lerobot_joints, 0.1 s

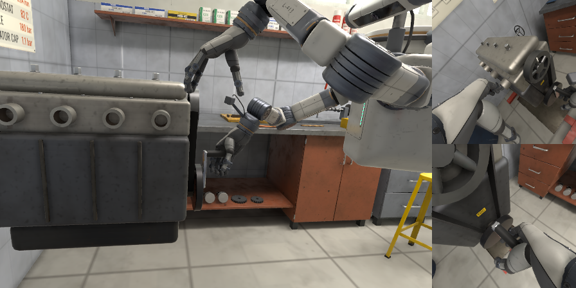R joints 57 16 -68 97 -145 84 -51, 483 68 814, 9 66 -74, 67 -59 -44, 34, tips 16 26 125, 22 75 126, 4 75 126, -15 74 122, -30 77 112. L joints 93 52 -58 102 71 -97 43, 488 211 1054, 0 0 -100, -100 0 0, 96, tips 15 12 123, 21 -106 124, 4 -106 125, -13 -107 122, -28 -104 102. Torso joints 487. Camera 377 832 1075, 16 -96 -23, -98 -18 7
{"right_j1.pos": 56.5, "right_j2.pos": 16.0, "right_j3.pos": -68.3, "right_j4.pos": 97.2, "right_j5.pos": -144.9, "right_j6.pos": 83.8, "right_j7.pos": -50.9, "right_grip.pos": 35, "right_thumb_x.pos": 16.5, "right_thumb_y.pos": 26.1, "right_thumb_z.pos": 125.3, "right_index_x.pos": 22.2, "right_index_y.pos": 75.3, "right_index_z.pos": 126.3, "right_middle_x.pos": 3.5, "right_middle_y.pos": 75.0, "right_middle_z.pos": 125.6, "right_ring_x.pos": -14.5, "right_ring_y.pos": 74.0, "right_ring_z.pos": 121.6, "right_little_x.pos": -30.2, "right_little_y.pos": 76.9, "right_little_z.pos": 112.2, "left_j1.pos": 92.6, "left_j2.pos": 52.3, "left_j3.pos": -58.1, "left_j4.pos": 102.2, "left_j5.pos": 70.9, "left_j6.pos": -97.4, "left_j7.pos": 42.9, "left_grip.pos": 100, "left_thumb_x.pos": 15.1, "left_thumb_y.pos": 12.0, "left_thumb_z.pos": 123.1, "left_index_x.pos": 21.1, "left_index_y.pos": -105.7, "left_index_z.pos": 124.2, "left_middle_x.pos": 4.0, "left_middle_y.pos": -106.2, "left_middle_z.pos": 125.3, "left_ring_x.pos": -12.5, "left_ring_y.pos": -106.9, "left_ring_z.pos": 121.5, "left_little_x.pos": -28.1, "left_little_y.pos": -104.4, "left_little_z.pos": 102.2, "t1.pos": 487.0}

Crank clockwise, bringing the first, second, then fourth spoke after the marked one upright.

{"right_j1.pos": 56.5, "right_j2.pos": 16.0, "right_j3.pos": -68.3, "right_j4.pos": 97.2, "right_j5.pos": -144.9, "right_j6.pos": 83.8, "right_j7.pos": -50.9, "right_grip.pos": 10, "right_thumb_x.pos": 18.5, "right_thumb_y.pos": 39.2, "right_thumb_z.pos": 124.2, "right_index_x.pos": 22.1, "right_index_y.pos": 64.2, "right_index_z.pos": 125.2, "right_middle_x.pos": 4.2, "right_middle_y.pos": 60.1, "right_middle_z.pos": 119.8, "right_ring_x.pos": -12.7, "right_ring_y.pos": 59.2, "right_ring_z.pos": 116.9, "right_little_x.pos": -29.3, "right_little_y.pos": 63.2, "right_little_z.pos": 113.0, "left_j1.pos": 92.6, "left_j2.pos": 52.3, "left_j3.pos": -58.1, "left_j4.pos": 102.2, "left_j5.pos": 70.8, "left_j6.pos": -97.4, "left_j7.pos": 42.9, "left_grip.pos": 100, "left_thumb_x.pos": 15.1, "left_thumb_y.pos": 12.0, "left_thumb_z.pos": 123.1, "left_index_x.pos": 21.1, "left_index_y.pos": -105.7, "left_index_z.pos": 124.2, "left_middle_x.pos": 4.0, "left_middle_y.pos": -106.2, "left_middle_z.pos": 125.3, "left_ring_x.pos": -12.5, "left_ring_y.pos": -106.9, "left_ring_z.pos": 121.5, "left_little_x.pos": -28.1, "left_little_y.pos": -104.4, "left_little_z.pos": 102.2, "t1.pos": 487.0}
